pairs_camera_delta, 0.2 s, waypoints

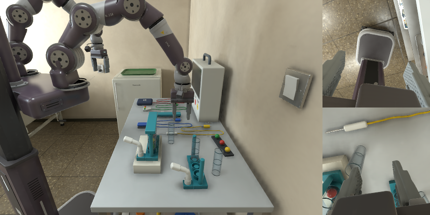R 89 38 784, 1 92 40, 100 1 -3, 50. L -371 -233 1093, 1 92 40, 86 20 -48, 94. Base. Camera 482, -1 -92 -40

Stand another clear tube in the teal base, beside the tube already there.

R: position x=-20 y=-9 z=-4 rotation rx=+0.3 ry=+17.2 rz=+7.5 | L: position x=-1 y=+0 z=+0 rotation rx=+0.0 ry=+0.1 rz=-0.1 | base forward=+0 left=+0 turn_left=+0.0
